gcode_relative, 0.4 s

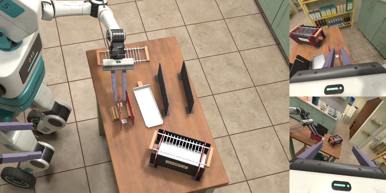R 337 -390 1267, 81 47 -35, 58 -75 32, 128. L 520 -3 997, 28 -76 -58, -94 -35 0, 26. Camera 757 -873 2529, -8 51 -86, 97 25 6

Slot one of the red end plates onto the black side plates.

T2 G91 G1 X3.4 Y-8.6 Z-20.0
